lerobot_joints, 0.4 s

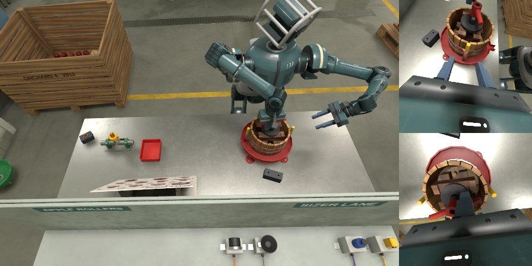R joints 141 19 -128 106 -45 67 55, 400 -75 225, 0 0 -100, 9 -100 0, 0. L joints 75 73 -64 118 130 -66 129, 382 166 227, -1 -79 -62, -100 1 0, 50. Torso joints 339. Base. Camera 1004 -373 1116, -55 -3 -84, 2 100 -5
{"right_j1.pos": 140.5, "right_j2.pos": 18.9, "right_j3.pos": -128.3, "right_j4.pos": 105.8, "right_j5.pos": -45.0, "right_j6.pos": 67.0, "right_j7.pos": 55.2, "right_grip.pos": 0, "left_j1.pos": 74.7, "left_j2.pos": 72.7, "left_j3.pos": -64.2, "left_j4.pos": 117.7, "left_j5.pos": 129.7, "left_j6.pos": -66.2, "left_j7.pos": 129.1, "left_grip.pos": 46, "t1.pos": 338.9, "forward.pos": 0.0, "left.pos": 0.0, "turn_left.pos": 0.0}

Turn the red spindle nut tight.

{"right_j1.pos": 145.8, "right_j2.pos": 19.1, "right_j3.pos": -125.1, "right_j4.pos": 117.4, "right_j5.pos": -43.4, "right_j6.pos": 63.3, "right_j7.pos": 64.2, "right_grip.pos": 0, "left_j1.pos": 74.6, "left_j2.pos": 72.8, "left_j3.pos": -64.2, "left_j4.pos": 117.6, "left_j5.pos": 129.7, "left_j6.pos": -66.2, "left_j7.pos": 129.0, "left_grip.pos": 46, "t1.pos": 338.9, "forward.pos": -0.2, "left.pos": -0.2, "turn_left.pos": 0.0}
